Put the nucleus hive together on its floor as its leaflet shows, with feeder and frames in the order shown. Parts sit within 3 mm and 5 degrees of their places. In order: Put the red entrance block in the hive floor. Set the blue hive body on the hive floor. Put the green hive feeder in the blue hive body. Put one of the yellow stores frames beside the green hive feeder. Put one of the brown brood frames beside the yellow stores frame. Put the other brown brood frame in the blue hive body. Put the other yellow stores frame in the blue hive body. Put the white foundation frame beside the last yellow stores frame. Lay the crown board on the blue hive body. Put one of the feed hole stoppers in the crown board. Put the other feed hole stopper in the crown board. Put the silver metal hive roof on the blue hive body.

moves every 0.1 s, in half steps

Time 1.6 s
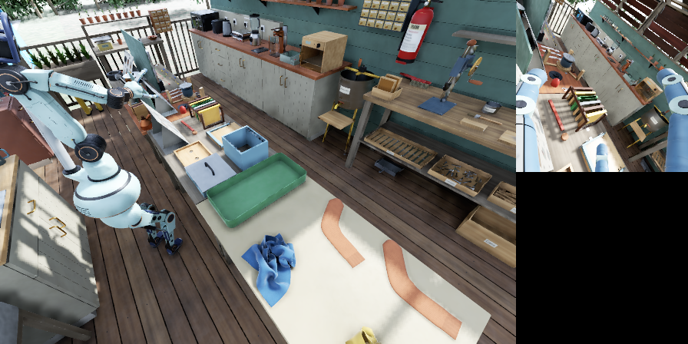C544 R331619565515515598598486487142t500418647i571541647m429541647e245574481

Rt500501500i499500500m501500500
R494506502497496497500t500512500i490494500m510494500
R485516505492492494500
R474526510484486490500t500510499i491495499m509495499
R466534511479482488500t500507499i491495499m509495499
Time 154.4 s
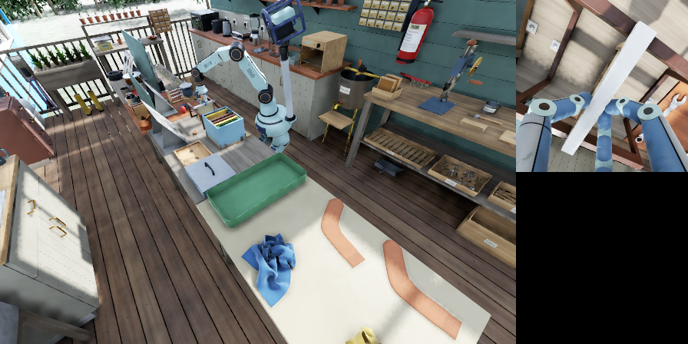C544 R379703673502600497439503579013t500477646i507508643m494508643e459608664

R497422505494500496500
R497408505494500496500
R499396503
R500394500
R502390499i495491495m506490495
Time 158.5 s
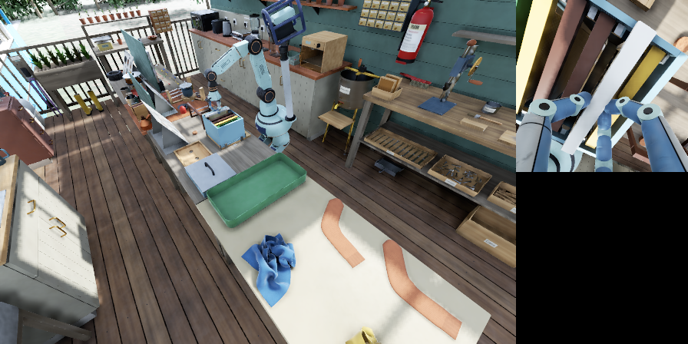C544 R415694617502600493442507581013t500477646i507507643m494508643e487598657

R499512498500498500500
R500512500
R501508502
R503504503i494492495m507491494
R506502504
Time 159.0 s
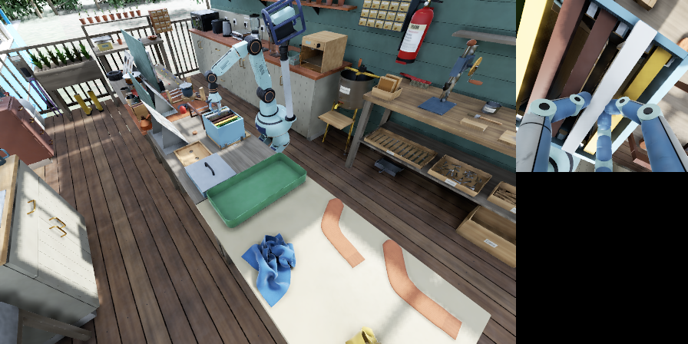C544 R415697617502600493441507580013t500477646i507507643m494508643e486598657

R506502504501500497500
R503502501503500497500
R497504499503500497500
R497508499
R497510499
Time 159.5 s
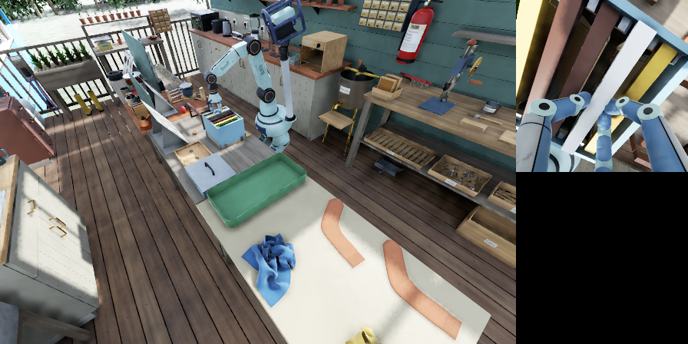C544 R416698618504600495441507580012t500477646i507507643m494507643e485599656

R497508499
R497506499
hold
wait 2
R500500500
hold
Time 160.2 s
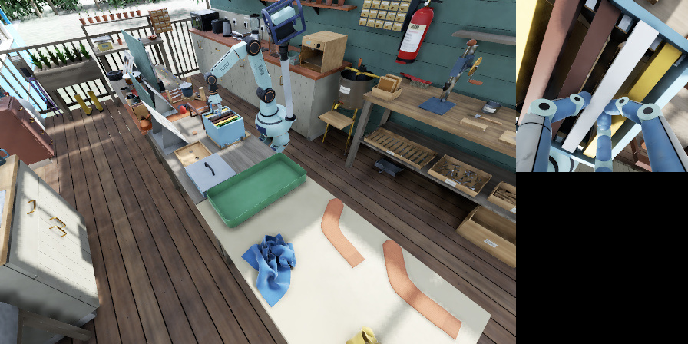C544 R416699618504600495441507580012t500477646i506507642m494507643e485599656

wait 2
Rt500513494i495494496m506493495
Rt500508497i501497500m499497499
Rt500502499i510502503m490502502
Rt500499500i514504504m486504503
Ri515504504m485505504
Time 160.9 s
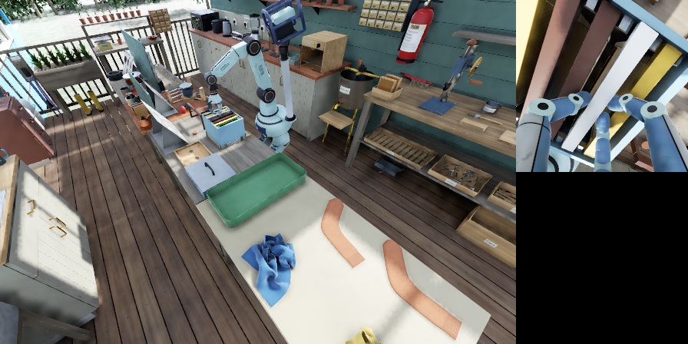C544 R416699618504600495441507580023t500475647i514509645m485509645e485599656

Ri513505503m487505503
Ri510505503m490505503
Rt500501500i508505502m492505502
Ri506506502m494505502
Rt500502500m495506502
Ri504506502
R497496503i503507502m496506502
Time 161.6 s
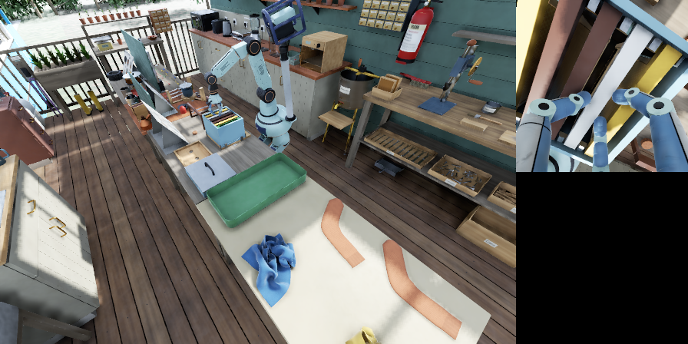C544 R416699617504600495441507581034t500476647i523510646m477510646e485599656

R496478501m497507502
R495466497499496503500t500498499i504508501m496507501
R494468487497488509500t500497500i502505500m498505500
R493478477495482516500i498498499m502498499
R490486474494476521500i497496499m504496499
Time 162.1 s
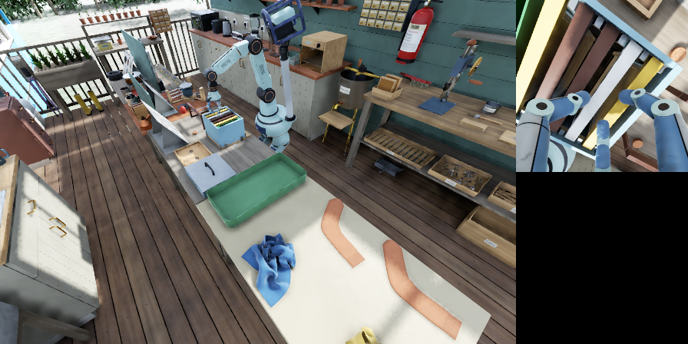C544 R414692615498600493435504576043t500474647i526517648m473517648e488598657

R489490472493474523500i497496499
R488490470493474525500
R488490468495472525500
R485492467495472523500
R485494467495470518500
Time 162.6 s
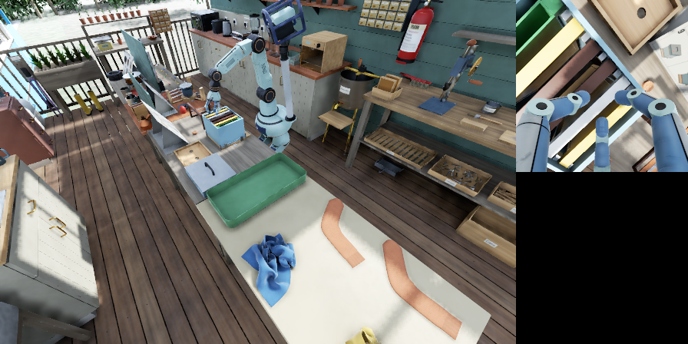C544 R410690606480597485418492556037t500474647i523514647m477514647e492597659

R485494465499468517500
R484494463501468516500
R483496461503468516500
R483496461502468514500
R483498459504466513500
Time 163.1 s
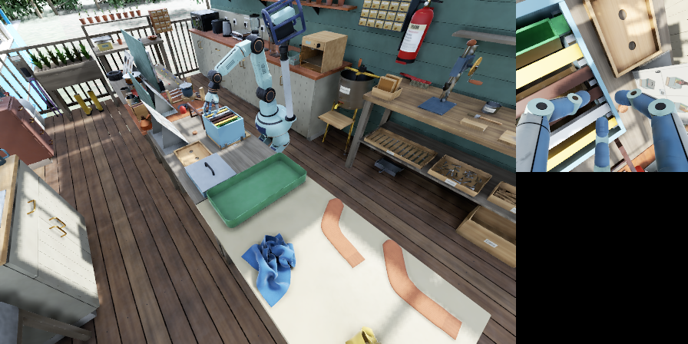C544 R406689597472594479407480532037t500474647i523514647m477514647e489598657

R483498459507466510500
R480500458509466510500
R480500458509466510500
R481498460509466510500
R483498459509466510500
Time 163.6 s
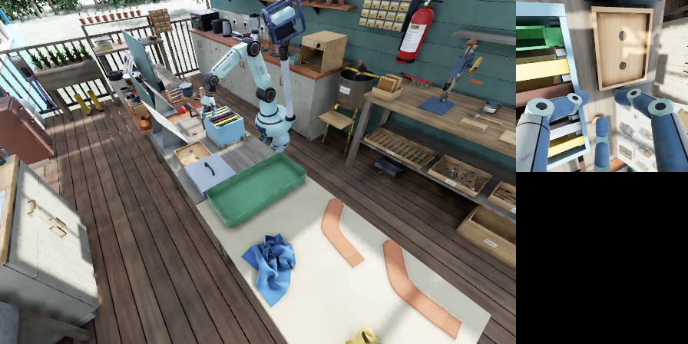C544 R400688585471593477405469496037t500474647i523514647m477514647e483600651

R482500457509466510500
R480504458509466508500
R481508460509466508500
R483514459511468507500
R483526459512468505500
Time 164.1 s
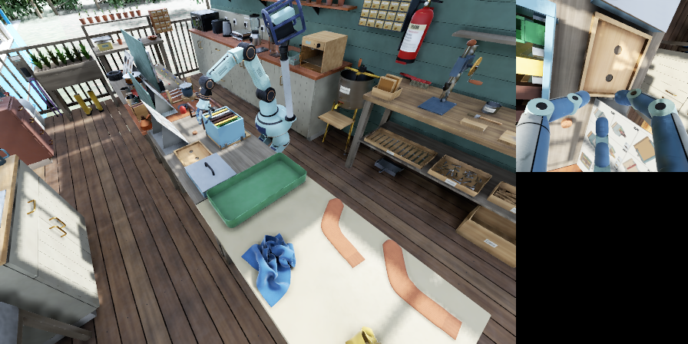C544 R395689574471593477413465466037t500474647i523514647m477514647e475605644

R481544462513470502500
R483570468516474497500
R488588476516482491500
R494596487513492488500
R497586497509498489500
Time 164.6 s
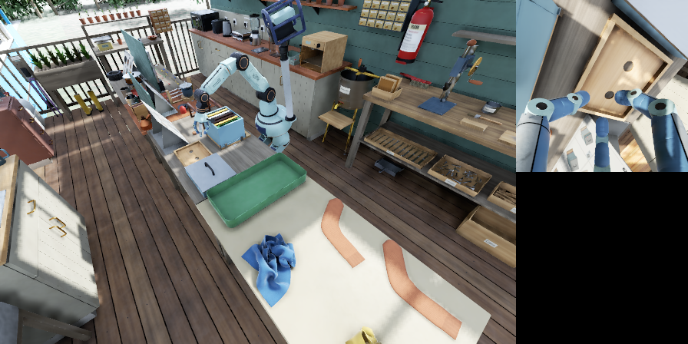C544 R392710566481597485422476442037t500474647i523514647m477514647e463616631

R500568500508500491500
R500546500506500494500
R500522500
hold
R500498500
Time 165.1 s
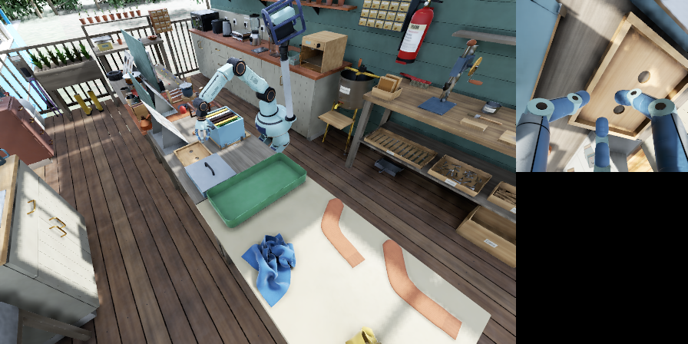C544 R392720566486599490421483441037t500474647i523514647m477514647e459621627

hold
R500508500
R500528500
R498548501
R497560499
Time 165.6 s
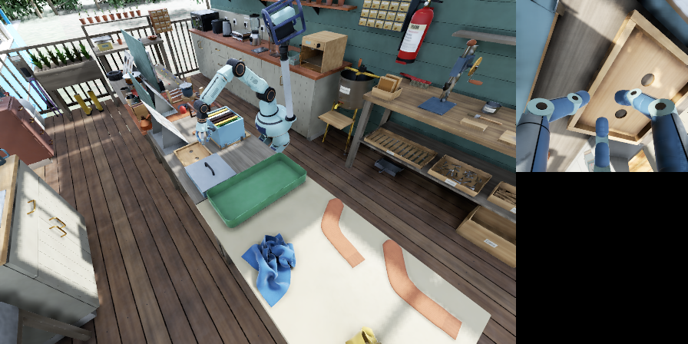C544 R392726566486599490421483441037t500474647i523514647m477514647e457623626

R497560499
R498548501
R500536500
R500532500
R500524500
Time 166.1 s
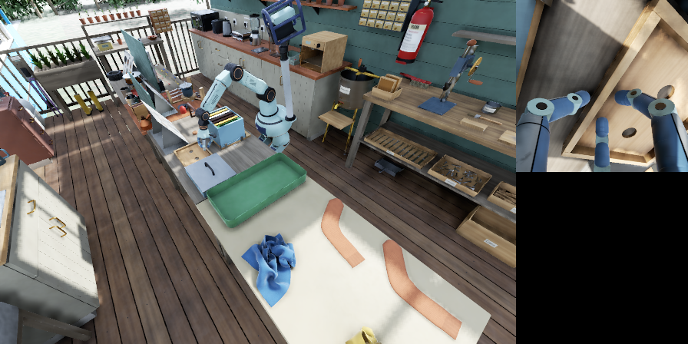C544 R391738566486599490421483441037t500474647i523514647m477514647e454628623

R500512500
hold
hold
Rt500504500i497498500m504498500
Rt500505500i495497500m505497500
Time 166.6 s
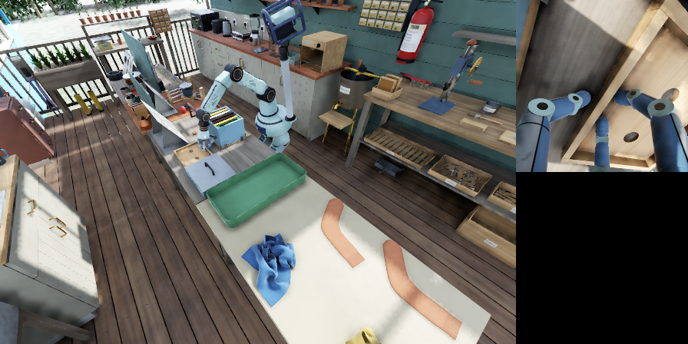C544 R391740566486598489421483441034t500476647i522513647m479513647e453629623

Rt500506500m505497500
Rt500505500i495497500m505497500
Rt500505500i495497500m505497500
Rt500505500i495497500m505497500
Rt500501500i495497500m505497500
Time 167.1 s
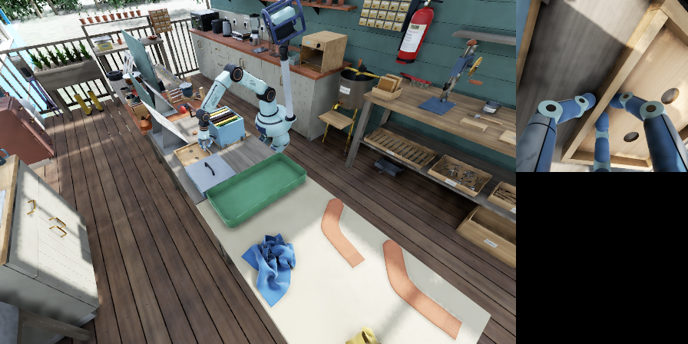C544 R391740566486598490421483441019t500482647i515509647m485509647e453629623

R500502500t500500499i495497499m505497499
R500502500500498500500i495497499m506496499
Ri495497499m506496499
R500502500500500500500i495497500
Ri495496500m506496499
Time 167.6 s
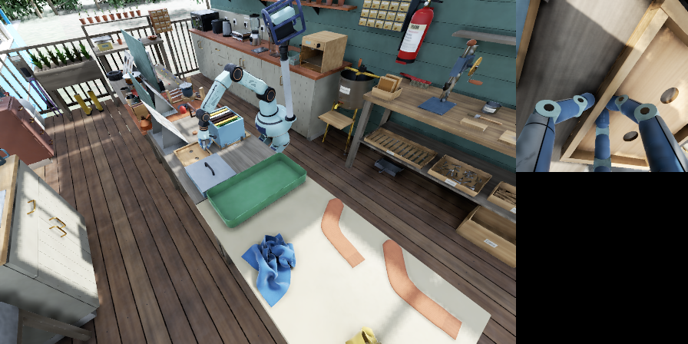C544 R391740566486598489421482441012t500481647i509507647m490506648e453629623

Ri495496499m506496499
Rm504497499
Rt500509497i489492493m510493493
Rt500518491i479486483m521487483
Rt500525486i471482474m528482474
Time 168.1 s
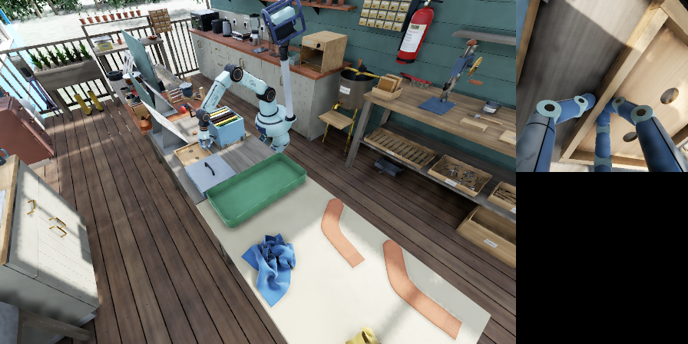C544 R391740566486598489421482441006t500482646i506505646m495505646e453629623

Ri473482475m527483476
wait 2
R500498500
R501482502
R500460500
R500434500
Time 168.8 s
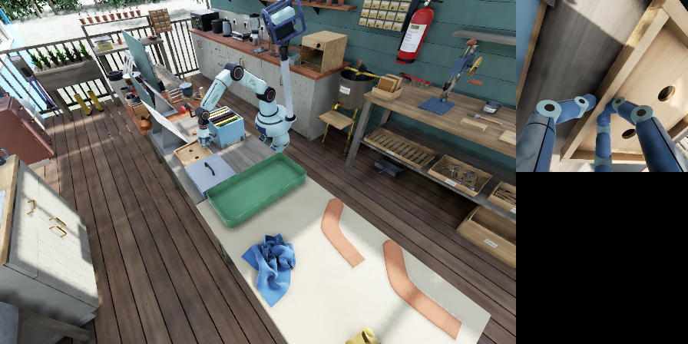C544 R391735566486599490421483441005t500483646i505505646m495506646e454627624

R502412499i473482476
R503400501497500503500
R503396501494500508500
R501396502493500511500i473481475
R503396501491500511500
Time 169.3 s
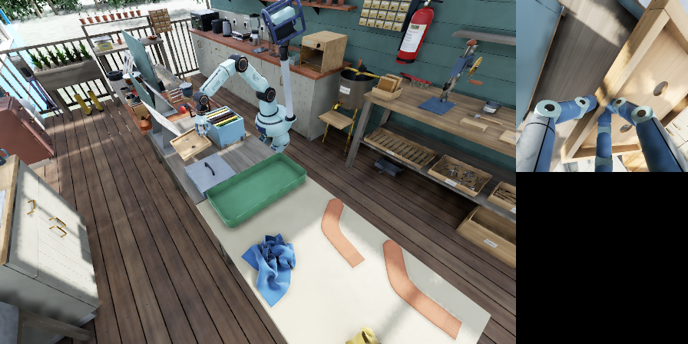C544 R392708566481597486422477442006t500484645i505507647m495507646e462617631

R503396501489500512500
R504398505490500514500
R515404514492500513500
R529412526491500511500
R550438545492500509500
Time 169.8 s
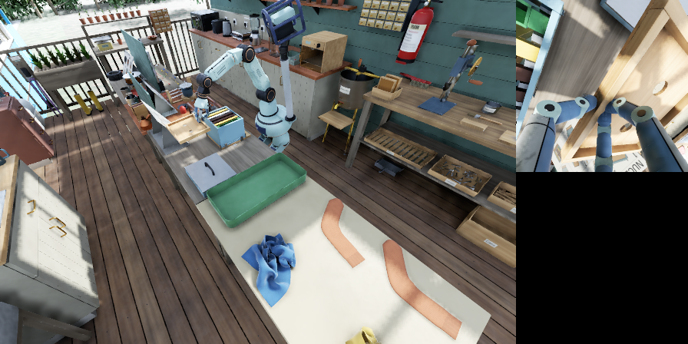C544 R395684569472594479425465444006t500484645i505507647m495507646e474606642

R568468560
R576492566
R576500566
R576502568
R579502569500502500500
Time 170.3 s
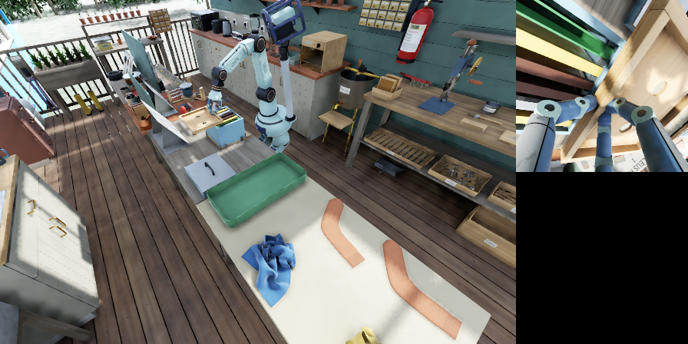C544 R416680588470593477426462444006t500484645i505507647m495507646e493597660

R579504569
R576504568
R573506569
R570510574
R562514575
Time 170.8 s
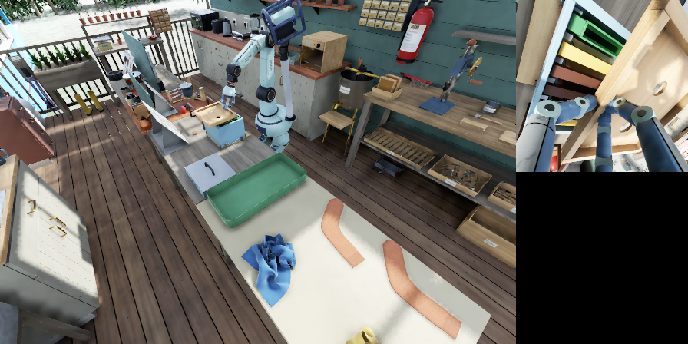C544 R435682605470593477425462445006t500484645i505507647m495507646e512596679

R550518572
R536518560
R527516546
R515508527
hold
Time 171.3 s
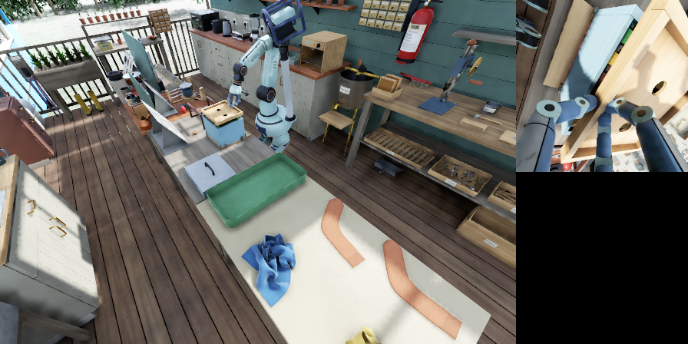C544 R445686619470593478425463445006t500484645i505507647m495507646e525598688

hold
hold
R500500500499500503500
R500504500
R498516501495500504500
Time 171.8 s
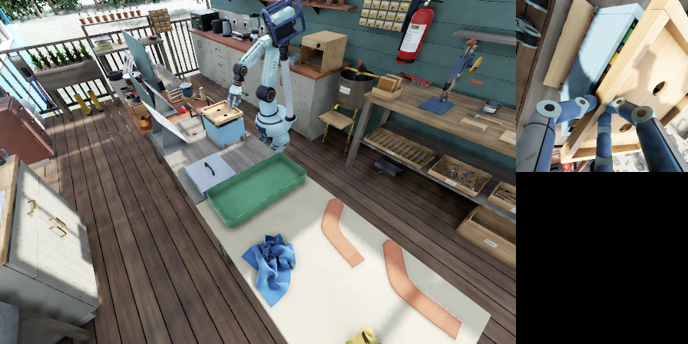C544 R444687619470593477425462445006t500484645i505507647m495507646e525598688

R498524501495500504500
R498522501
R500518500
R500516500
R500512500
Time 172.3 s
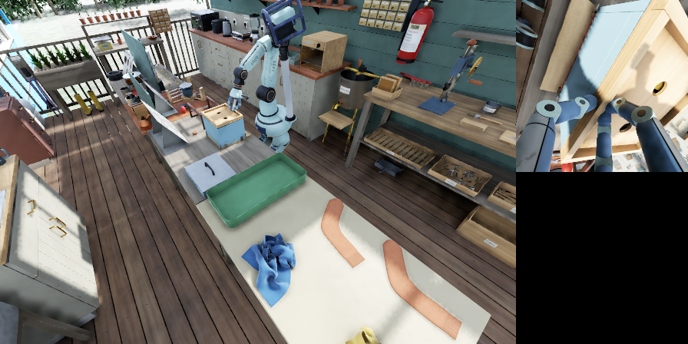C544 R444693619469592476426461445006t500484645i505507647m495507646e524598686

hold
hold
R500500500500500500500
Rt500517491i479484481m520484481
Rt500505497i496494493m504494493
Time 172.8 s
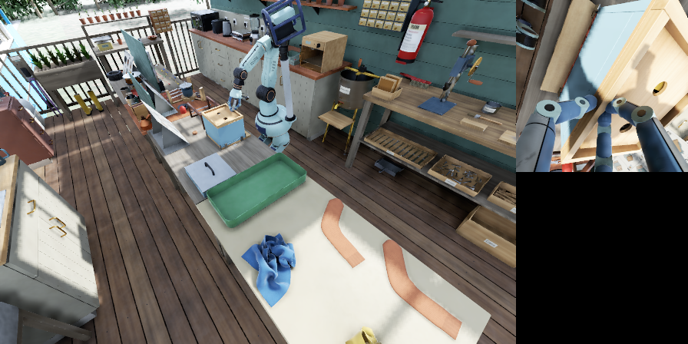C544 R444694619470592477426462445006t500484645i506507647m495507646e523598686

Rt500495501i511503499m489503499
Rt500493502i514504500m485505501
Rt500493503i515504502m484504502
Ri512503501
Rt500499500i504501500m497501500
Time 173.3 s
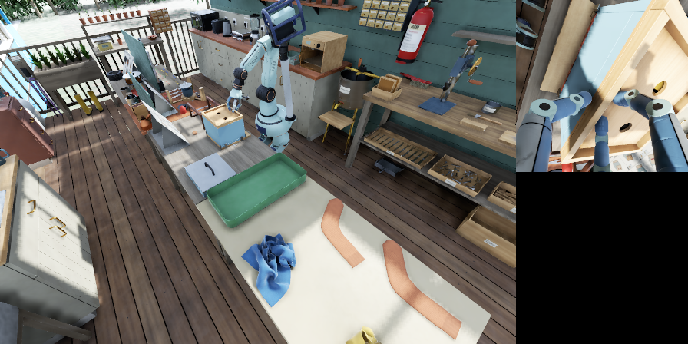C544 R444694619469592476426461445033t500476647i522512646m478512647e523598686

Ri499500500m501500500
Rt500501499
Rt500501500
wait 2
R500480500
R498458501t500494500i505503500m495503500
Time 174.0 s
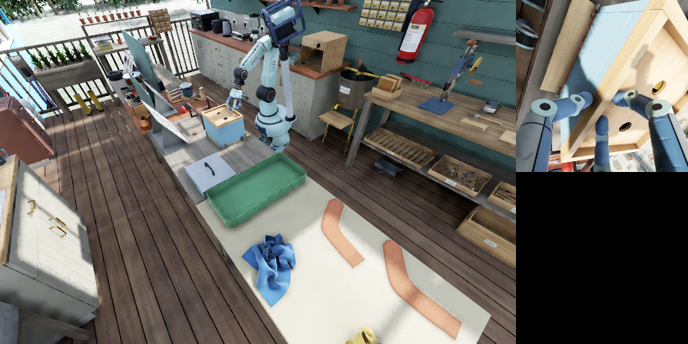C544 R444692619469592476426461445030t500477647i520511646m480512647e524598687

R488448502499502498500t500487500i510506500m490506500
R471450501499506498500i510506500
R445460499499510498500
R422470498499516498500
R405480499499518498500
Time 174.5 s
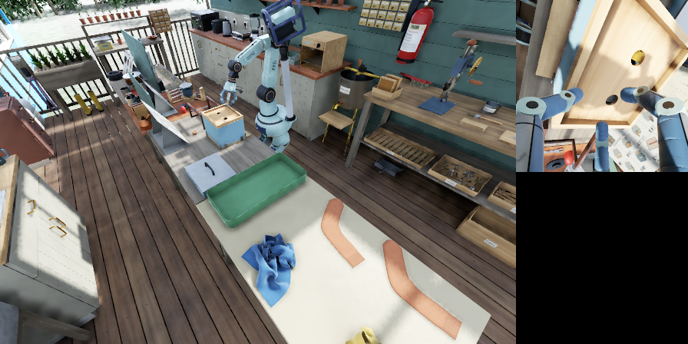C544 R433680619469593478421462452054t500465647i531518647m470517647e523597680

R399490501497520499500
R398496501497520499500
R398498501497520499500
R399498501498520501500
R397500499498520501500
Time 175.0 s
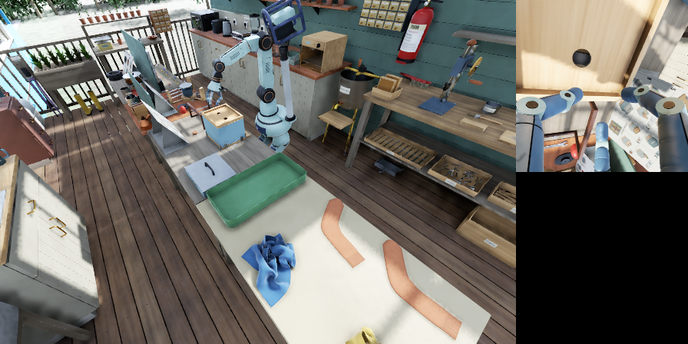C544 R405679620468593482413464467055t500465647i531518647m470518647e503595664

R399502499498520501500
R399506499497520499500
R403522499499520496500
R410540500500518494500
R424562499501516491500
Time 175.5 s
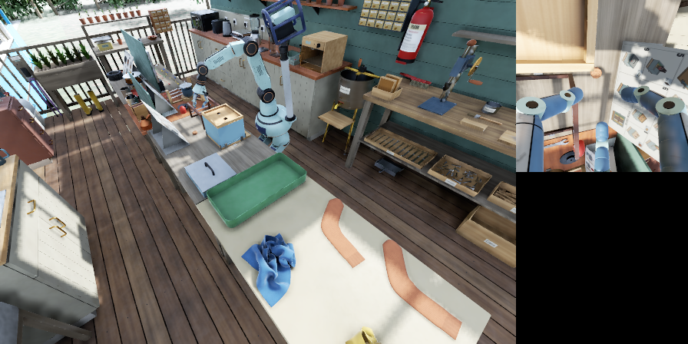C544 R381682621469594486407467483055t500465647i531518647m470518647e479601655

R441578498505512488500
R453590498506508486500
R464594499506506486500
R470590499506506486500
R472582498504506486500
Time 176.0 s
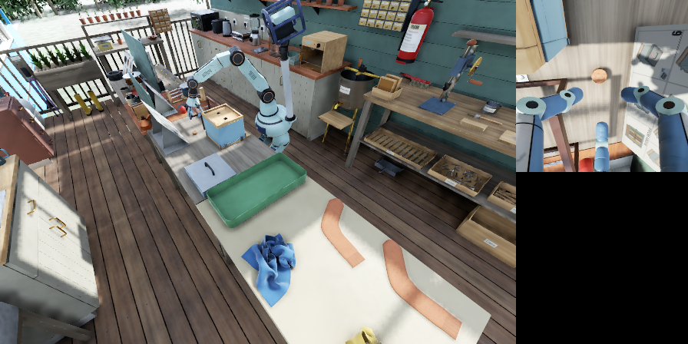C544 R367707621482598494402482491055t500465647i531518647m470518647e456613649

R479566498503504489500
R485550500504502492500
R492526501
hold
hold
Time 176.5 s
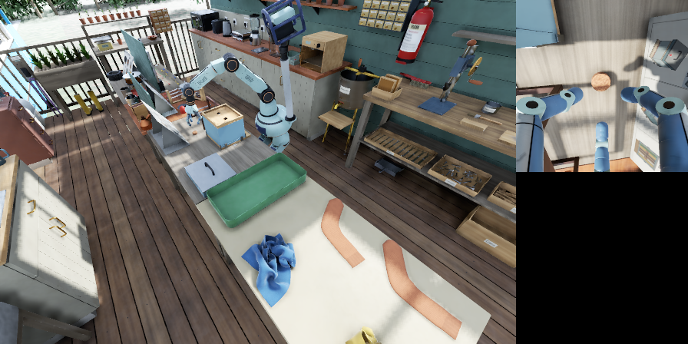C544 R364718621488599496401488493055t500465647i531518647m470518647e448620646

hold
R500520500
R498542501
R494558500499502498500
R491564499
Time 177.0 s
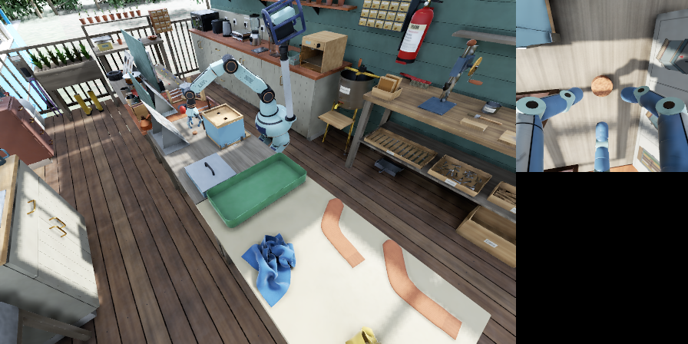C544 R363726621489599496401488493055t500465647i531518647m470518647e445623645

R493556498
R495544497
R495536497
R497530499
R497518499
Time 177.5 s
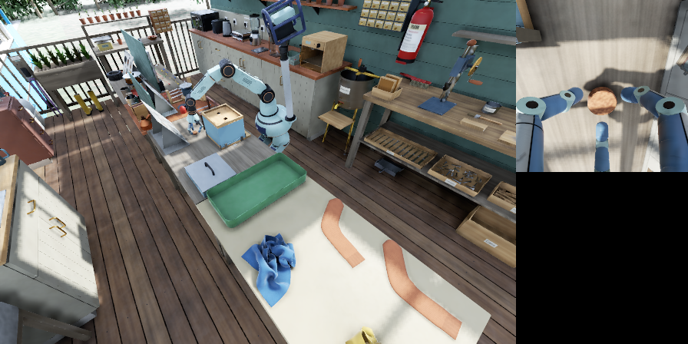C544 R362738621489599496401489493055t500465647i531518647m470518647e440629644

R500506500
hold
hold
R498502501
R498506501
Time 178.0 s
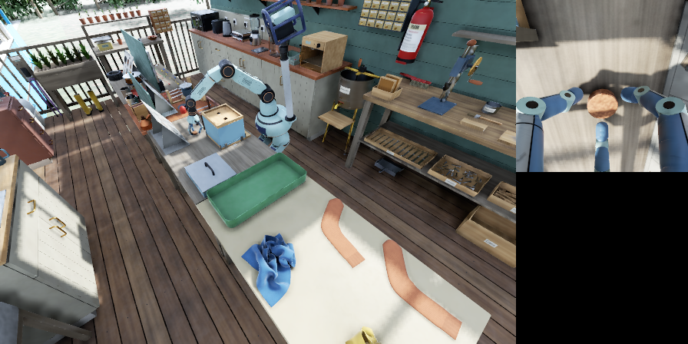C544 R361739621489599496401489493055t500465647i531518647m470518647e440629644

hold
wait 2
Rt500505500i496498500m504497500
hold
Rt500505500i496498500m504497500
Rt500505500i496497500m504498500
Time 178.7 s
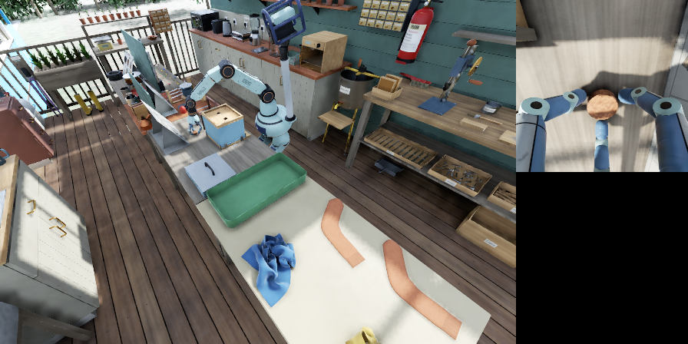C544 R361740621489599496401489493046t500469647i527516647m473515647e440630644

Rt500505500i496497500m504498500
Rt500505500i496498500m504498500
Rt500505500i496498500m504498500
Rt500505500i496498500m504498500
Rt500501500i499499500m501499500
Rt500504498i495496498m505497498
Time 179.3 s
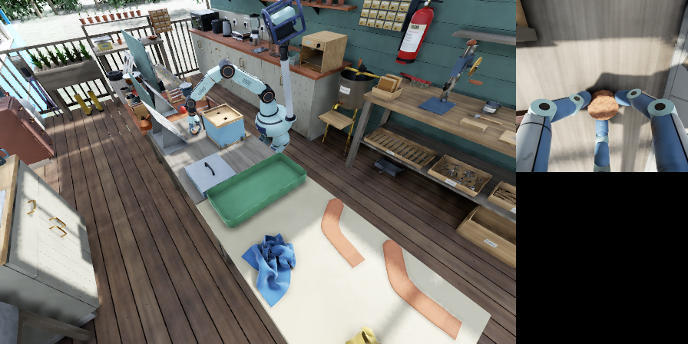C544 R361739621489599496401489493036t500475647i523514647m478513647e440630644

Rt500507497i490494496m509494496
Rt500509496i488493495m512493495
Rm511494495
hold
R501488502t500506498i492495497m507496497
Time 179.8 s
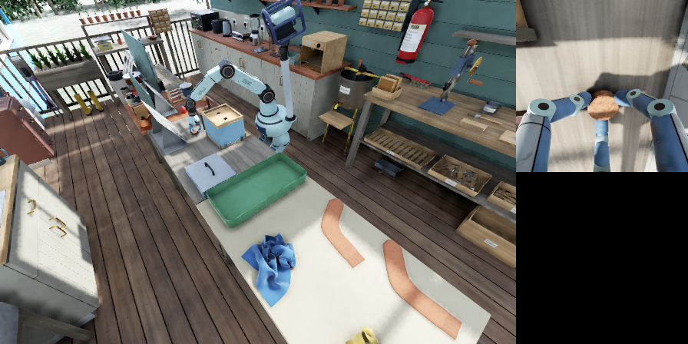C544 R361739621489599496401489493033t500476646i523513647m479512646e439630644

R505466503
R509440503
R512420505
R516406503499500503500
R521400500498498507500
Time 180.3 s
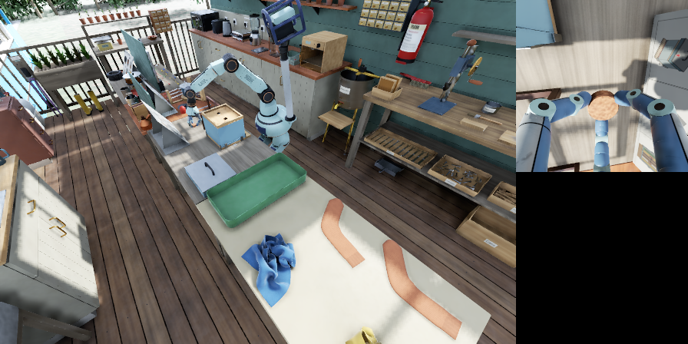C544 R364722621488599495401487493034t500476647i523513647m479512646e447621646

R524398496497496511500t500507497i491494496m509495496
R527396493494496514500
R530400490493494517500t500508497i490494496
R532400490493494517500
R542406487494492514500
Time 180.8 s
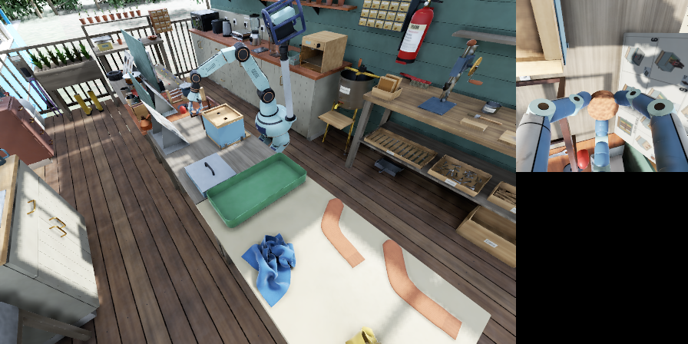C544 R372692619472595489405471490033t500476646i523513647m479512646e467606651

R557418480496490514500
R574436474495486512500
R589458469496484508500
R594480466499482503500
R595494463500480500500t500509497i489493495m510495496
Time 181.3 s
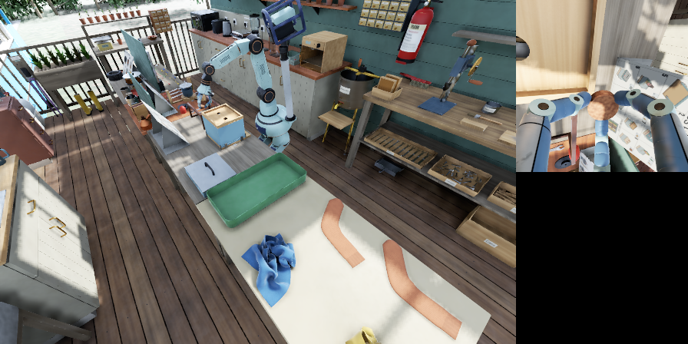C544 R394679610466592482410463477033t500476646i523513647m479512646e489598658

R597500463499480498500
R599502462501480496500
R599504462504480492500
R599510462509480489500
R590514465513482483500
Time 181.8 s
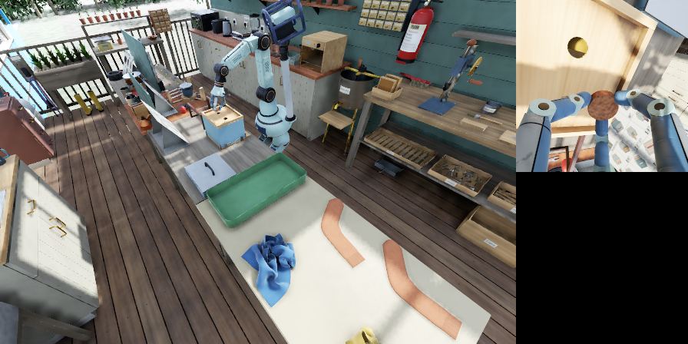C544 R420680600475595481414469460033t500476647i523513646m479512646e501595666

R576518467516484478500
R559520473517488476500
R540518481517492480500
R522512489510496486500
hold
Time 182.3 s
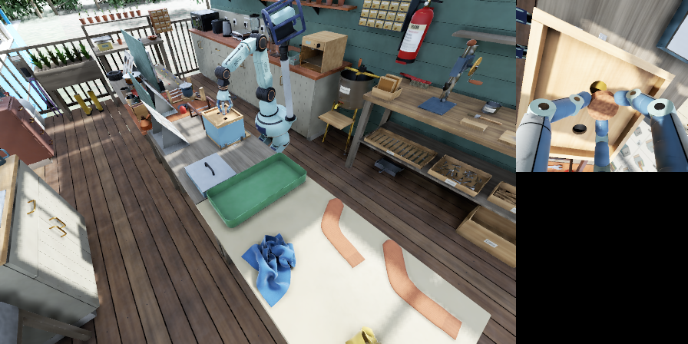C544 R432684595491599491414487450033t500476647i523513646m479512646e496596663

hold
hold
R498518501501498496500
R498534501500498494500
R498536501
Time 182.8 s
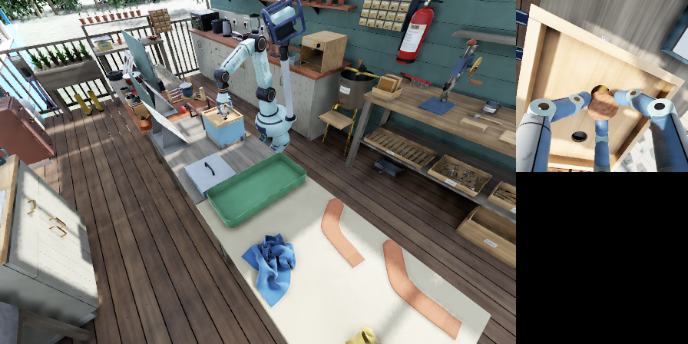C544 R432689595494599491414490449033t500476647i523513646m479512646e494597661

R498528501
R501522502
R500516500
R500508500
hold
